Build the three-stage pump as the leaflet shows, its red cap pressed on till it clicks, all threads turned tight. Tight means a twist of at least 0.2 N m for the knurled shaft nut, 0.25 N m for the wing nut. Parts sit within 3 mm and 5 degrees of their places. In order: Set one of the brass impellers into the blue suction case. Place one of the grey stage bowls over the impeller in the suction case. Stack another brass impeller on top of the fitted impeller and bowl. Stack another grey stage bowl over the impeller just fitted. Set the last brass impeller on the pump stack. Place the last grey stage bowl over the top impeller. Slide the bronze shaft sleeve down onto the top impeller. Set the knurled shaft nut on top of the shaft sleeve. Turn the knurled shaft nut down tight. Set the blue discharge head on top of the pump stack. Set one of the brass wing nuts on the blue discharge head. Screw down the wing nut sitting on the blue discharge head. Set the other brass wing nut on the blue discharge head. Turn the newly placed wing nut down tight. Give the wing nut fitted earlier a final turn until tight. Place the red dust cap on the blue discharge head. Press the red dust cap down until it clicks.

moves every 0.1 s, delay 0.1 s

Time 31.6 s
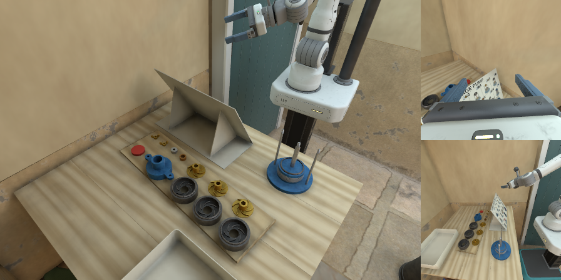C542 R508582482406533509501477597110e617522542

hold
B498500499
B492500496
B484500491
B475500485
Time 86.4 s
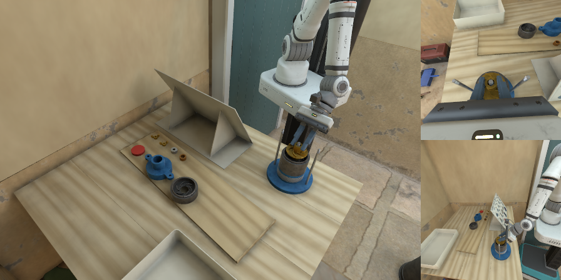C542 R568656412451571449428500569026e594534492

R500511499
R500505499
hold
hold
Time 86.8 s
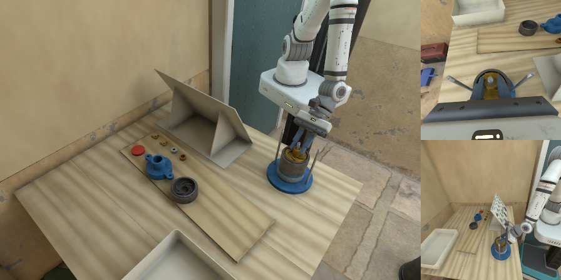C542 R568659412451570449428500569026e595536488

R500501499500500500514
hold
hold
hold
hold
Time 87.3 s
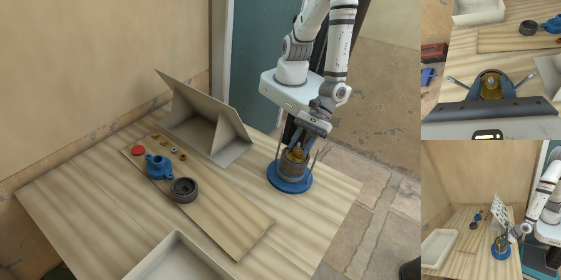C542 R568660412451570449428500569040e595536487

hold
R497494498
R491483493500501500500
R480475487500504500500
R466475483500508500500
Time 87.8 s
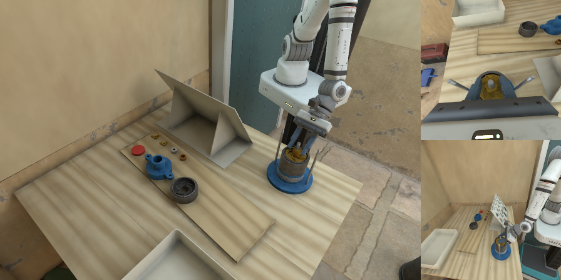C542 R567657411450571449428500570040e594535489

R454483481500512501540
R445493483500516501540
R442502485499518501540
R441509488499519502540
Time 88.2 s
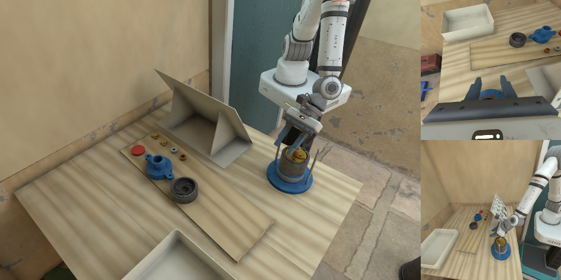C542 R550650404443570457440499580047e588536488

R442514489499519502540
R443517490500519502540
R443519491499519502500
R444521492499519502500
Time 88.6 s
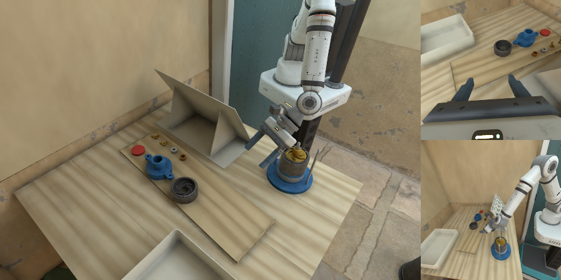C542 R527655399433569473462499593083e579545477

R444522493499518502500
R445523495500517501500
R445524496500517501500
R446524495499516502500
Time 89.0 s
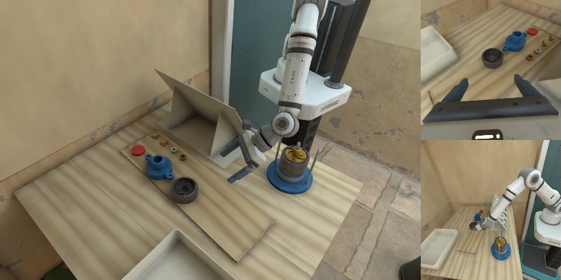C542 R504663396427567491487499599105e568559466

R447525494499514502500
R448524494499510501500
R453521495500506501500
R462516496
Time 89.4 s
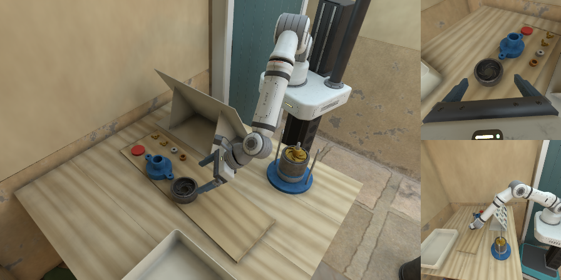C542 R483674394425566505507500600105e556577459

R476510498
R489504499499500500500
hold
hold
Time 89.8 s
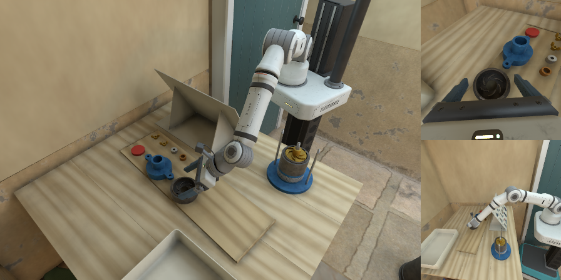C542 R472678393425566507509500600105e550585457

hold
hold
hold
R500508500
R499516500
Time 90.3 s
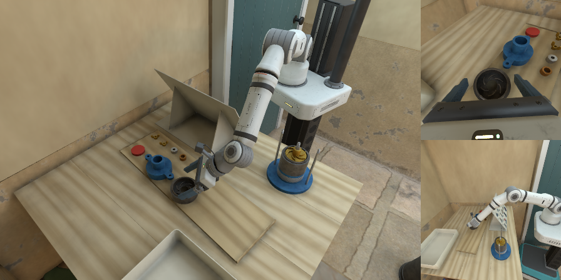C542 R472678393425566507509500600105e550585457

R499522501
R499519500
R500512501
hold
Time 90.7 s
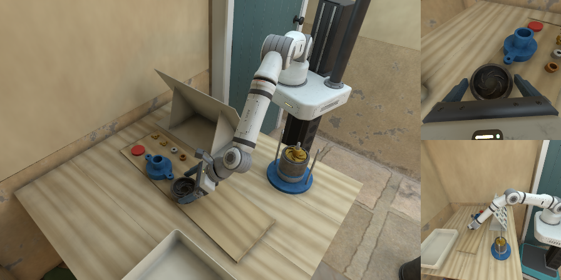C542 R471686393425566507509500600105e549590456

hold
R500499500500500500460
R500500500500500500460
R500500500500500500460
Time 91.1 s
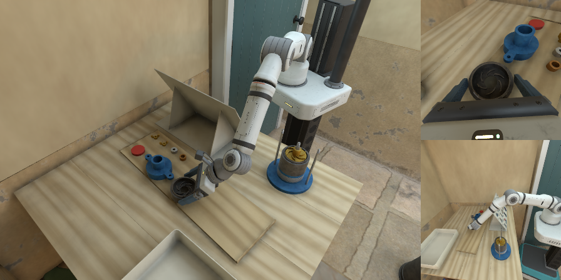C542 R471687393425566507509500600101e549591456

R500500500500500500460
R500500500500500500490
R500500500500500500490
R500500500500500500490
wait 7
R500501500
hold
hold
R510491502500499500500
R521480505500497500500
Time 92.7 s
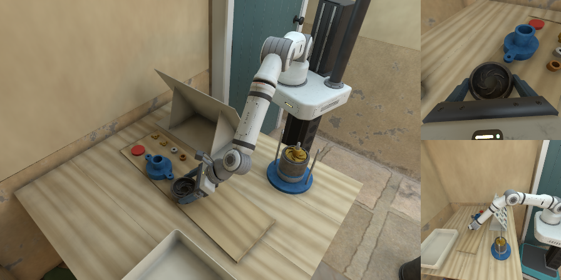C542 R471687393425566507509500600096e549591456

R534467507500495501500
R544460510500493501500
R550462512500492501500
R552465512500490500500
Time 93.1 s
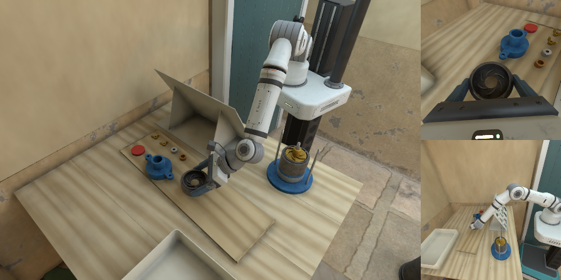C542 R483677396425566502503500600096e556577459

R553469513500489500500
R553470512500489500500
R554470512500488501500
R553468511500487501500
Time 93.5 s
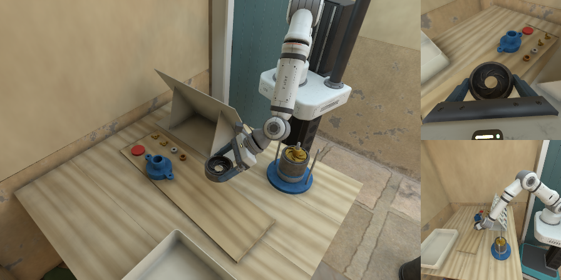C542 R504665401425566491488500599096e568558467

R553468512500485500500
R553468512500485500500
R554469511500485500500
R554469511500485501500
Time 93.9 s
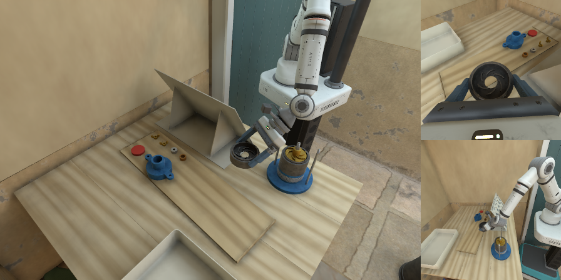C542 R525653405429566476469500595096e579543479

R554469512500484501500
R554470513500484500500
R555475515500485500500
R557483518500486500500
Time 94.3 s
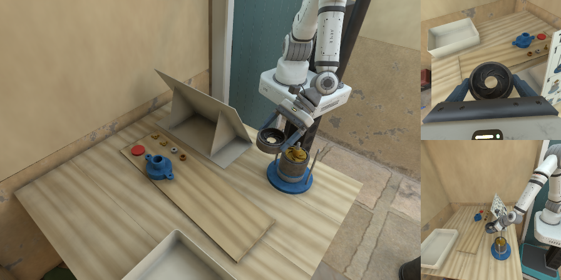C542 R546642410435566462449500586096e589533494

R557492521499487501500
R555497522499488500500
R546501519500491500500
R534502513500494500500
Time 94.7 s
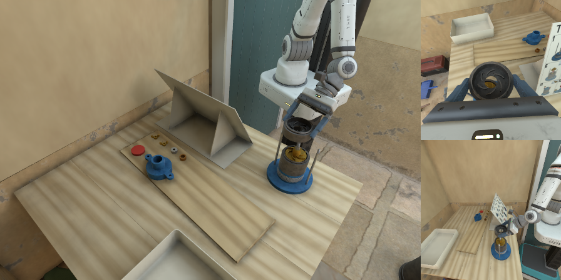C542 R568638418443566450434500576096e596527506

R518501507
R507499502500498500500
R500498500
hold
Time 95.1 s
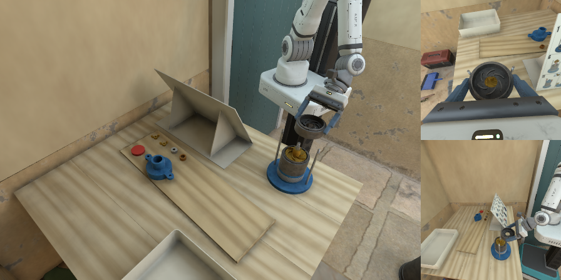C542 R577639421446566447430500572096e598526509

hold
R492499492
R483500484
R478505478
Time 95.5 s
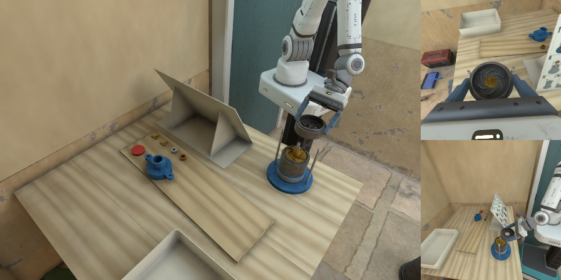C542 R577639420447566447430500571096e598527508

R480511480499501501500
R488520488
R495527495
R500532500
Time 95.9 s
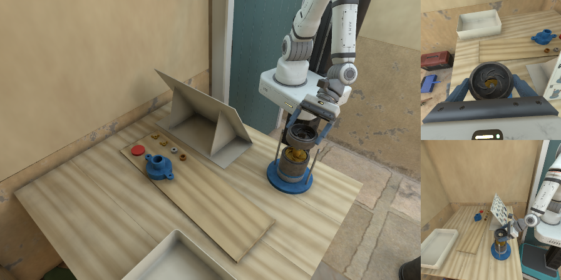C542 R569644413446566447430500572096e596530499

R501531501
R501524501
R500516501
R500510501
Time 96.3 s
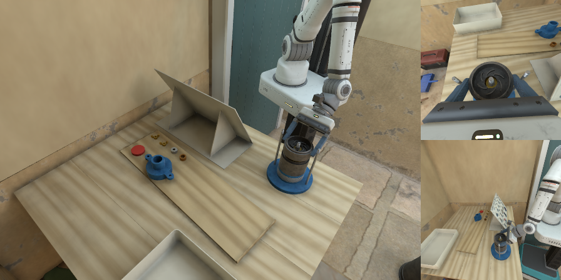C542 R569656412446566447430500572096e597536488

R500508501
R501504501
hold
hold
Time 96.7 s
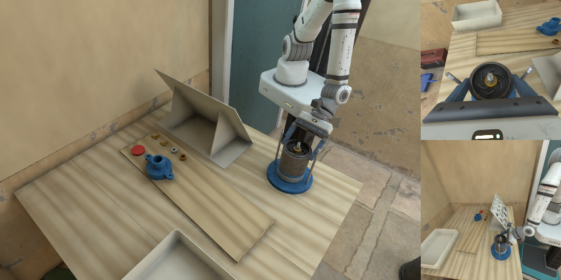C542 R569660413446565447430500572096e597538485

hold
R500501500500500500510
R500501500500500500506
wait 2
R503495504500500499500
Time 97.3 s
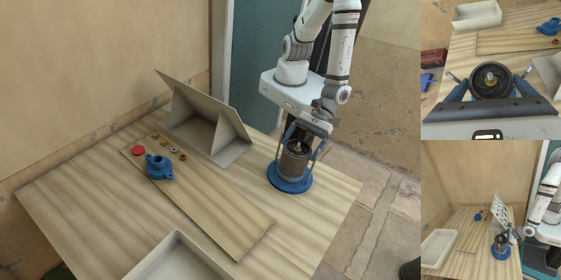C542 R569660413446565447430500572105e597538485

R508485510500501498500
R508477515500505496500
R502474517501511492500
R489478513501518488500
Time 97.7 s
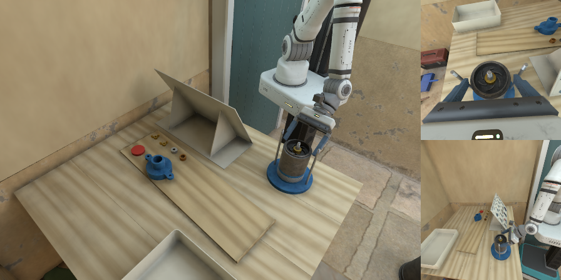C542 R571655416446567449432502573102e597534491

R475484508501524484500
R461492503502530482500
R451498499502535482500
R445504496502538484460
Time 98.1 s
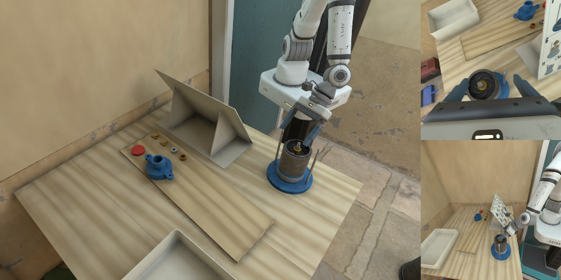C542 R562649420447578466459511591102e593530499

R444509493503538486460
R445514491503536489460
R447519489504534492460
R449522489504533495462
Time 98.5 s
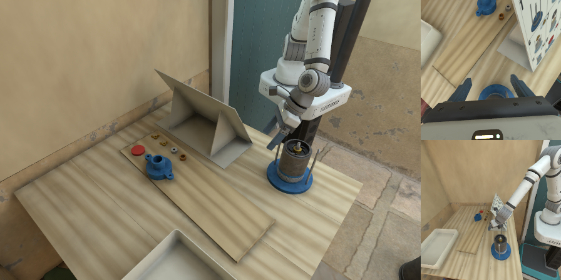C542 R540652417454589495511511599084e581537488

R449522488505534497500
R448520490505534498500
R447519493506535500500
R447519499506533502500
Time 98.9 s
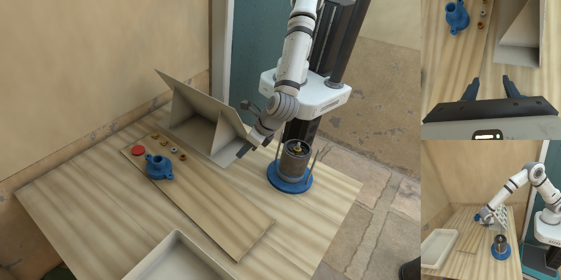C542 R519660413463590521555503583048e567553472

R447520506507530503500
R448519514506524503500
R449519522505518504500
R452519529503512503500
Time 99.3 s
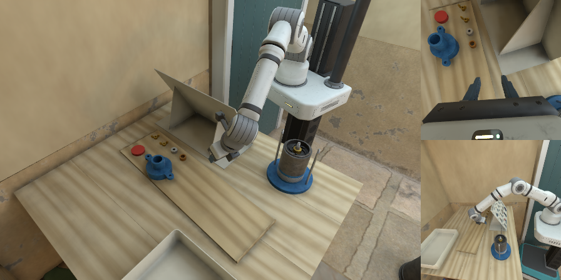C542 R498668415474586543585499553046e551573463

R455520533502508502500
R456521534501504502500
R457522534501502501500
R461519529
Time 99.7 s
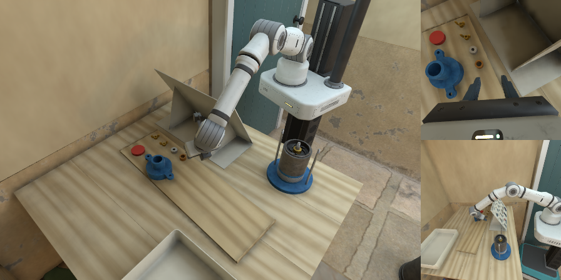C542 R480676427478584549591500542046e539582465

R469515523
R480509514
R491504506
hold
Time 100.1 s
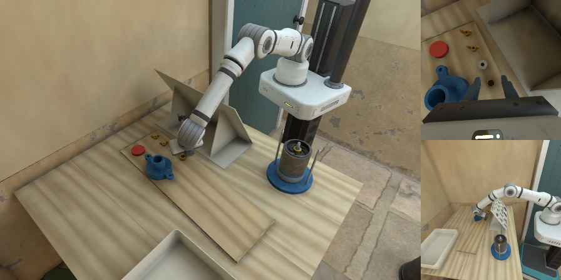C542 R467683437478584550591499541046e532586469

hold
hold
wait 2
R501499500
hold
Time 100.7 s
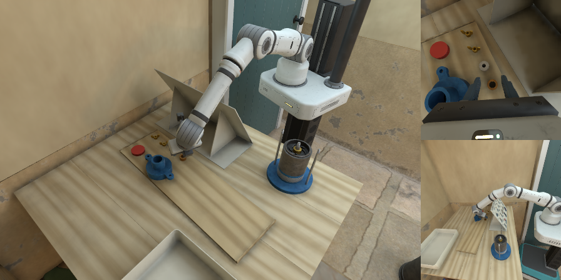C542 R466683437478584550591500541046e531586469

hold
hold
R501506500
R501512500
R501516500
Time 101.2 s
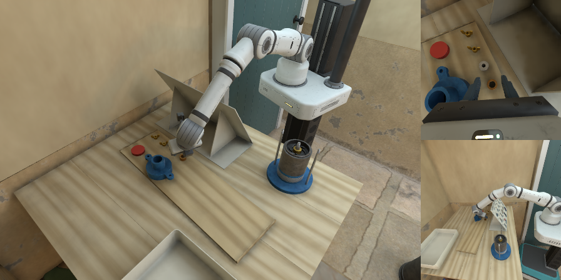C542 R467684437478584550591500541046e531586469

R501514500
R501509501
hold
hold
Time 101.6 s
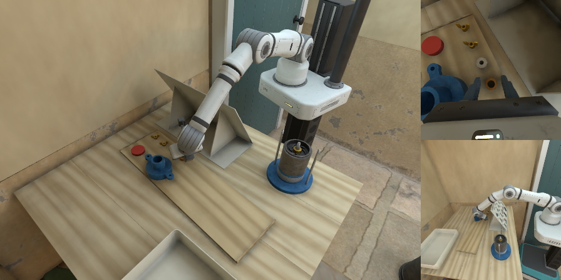C542 R467689437478584550591499541046e531590468

R500500500500500501460
R500500500500500501460
R501500500500500500460
hold
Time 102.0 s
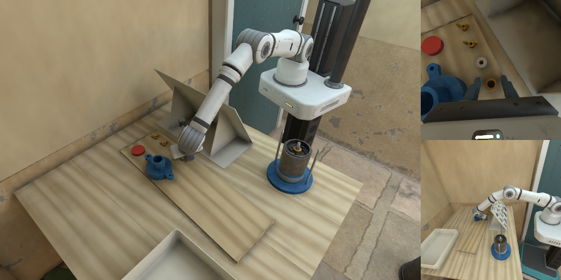C542 R467689437478584550591500541046e531590468

hold
hold
R500499500500500500460
R500499500500500500464
hold
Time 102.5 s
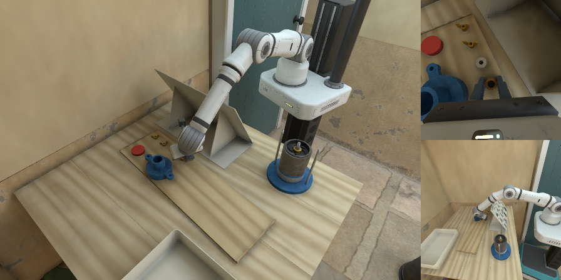C542 R467689437478584550591500541026e531590468

hold
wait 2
R508491495
R516481489
R527470481
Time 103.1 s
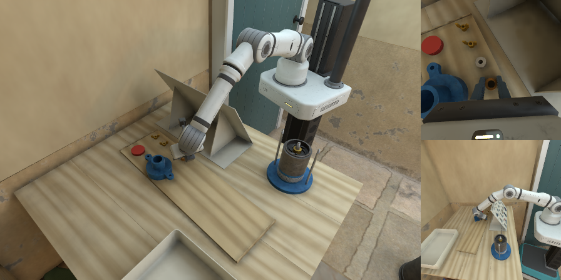C542 R469687436478584550591500541026e531589468

R535466477500499500500
R540466473499498499500
R542469472499497499500
R544472473499495498500
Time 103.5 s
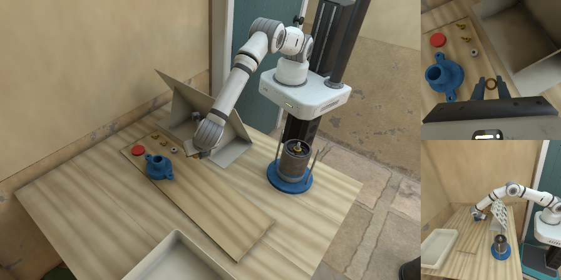C542 R482675426477584549590500543026e540580466

R546475476499492497500
R549477480497487495500
R552479485496482494500
R553480491495476493500
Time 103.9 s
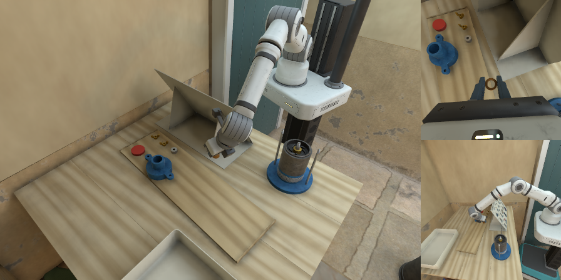C542 R501665417474587543583497555026e551571465

R554481495494471492500
R554481498494466493500
R554480500494463494500
R554480500494461496500
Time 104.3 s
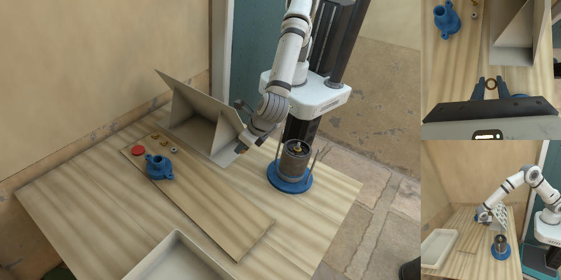C542 R522657415469592524553496585026e566553472

R554480500494460498500
R554481499495458501500
R554481499496458504500
R555482500496459506500
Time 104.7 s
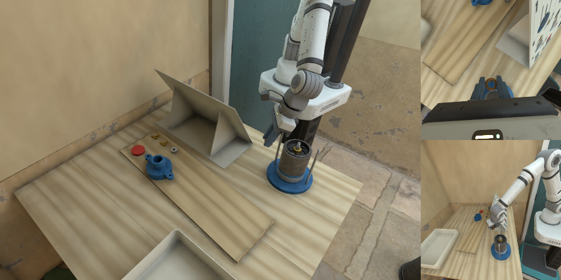C542 R544650415464593498499502600026e579538486

R555483502496461508500
R554486508496463510500
R551488512497466510500
R541492514498474509500
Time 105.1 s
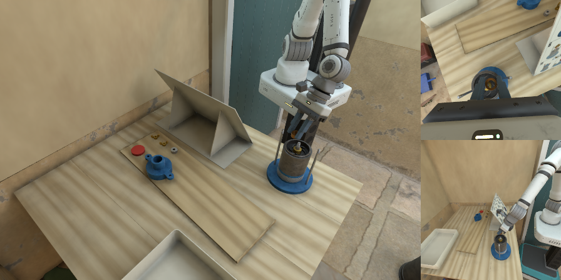C542 R566643416461588472448504585026e590530500

R529495512499482507500
R515498507499491504500
R506499502
hold
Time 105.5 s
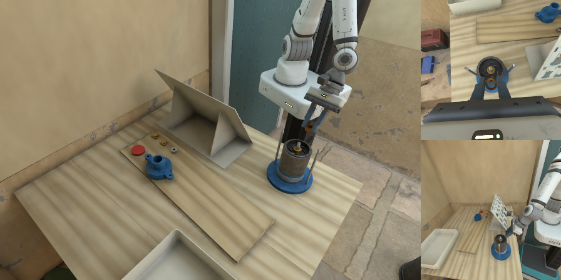C542 R576641420461584462430500571026e594526509

hold
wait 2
R499500500
hold
hold
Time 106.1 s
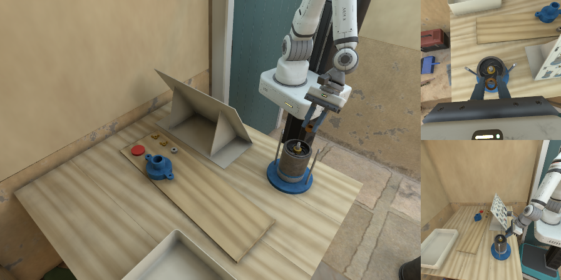C542 R576641420461584462430500571026e595526509

hold
R492500492
R484501484
R478506479
R478510480
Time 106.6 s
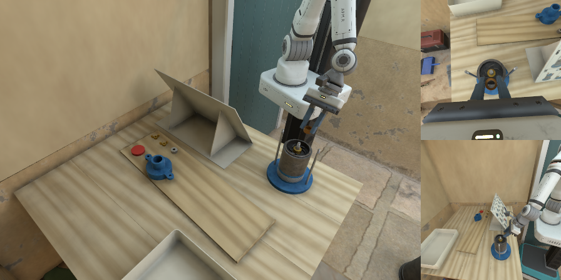C542 R573642417461584462430500571026e594527507

R486515487
R494517494
R500517499
R501516501
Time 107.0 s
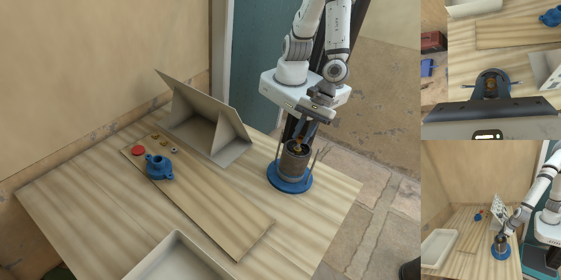C542 R567647412461584462430500572026e591530499

R500514501
R500512500
R500510500
R500508500
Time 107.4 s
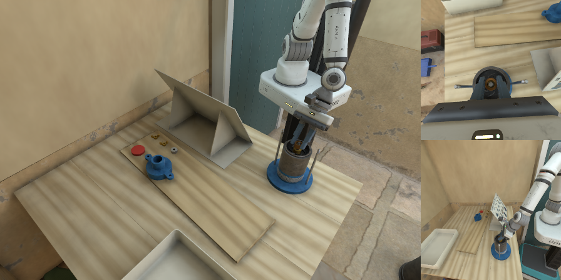C542 R567653412461584462430500571026e591532495

R500505500
hold
hold
R500501500500500500515
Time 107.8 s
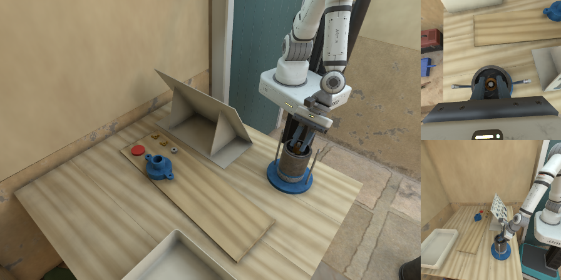C542 R567655412461584462430500571025e591533493

hold
hold
hold
R498498499
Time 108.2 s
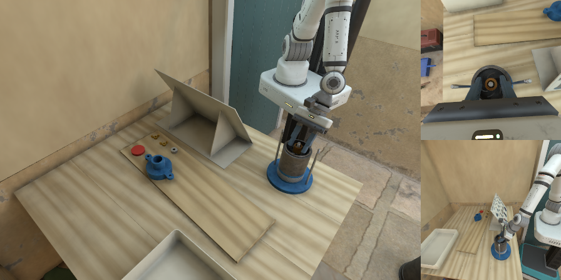C542 R567656412461584462430500571040e591533493

R491492493500501499500
R481487487501501498500
R467487483503503496500
R455491482505505493503
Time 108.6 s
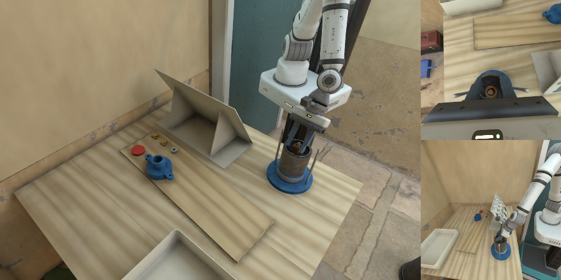C542 R563652408462585463431501572040e590533493

R448497484506507491500
R446502487506508490500
R446506491506509490500
R446508492507509489500
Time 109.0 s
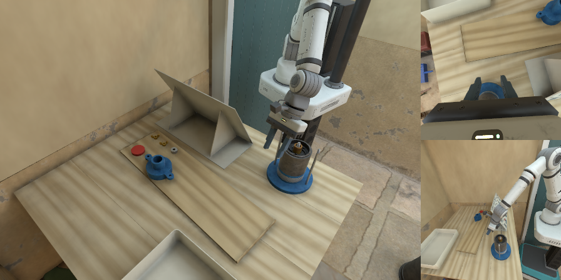C542 R542652403470592474439503579043e580537488

R446510493507509488500
R446511493507509488500
R447512496507509489500
R448514500507509489500
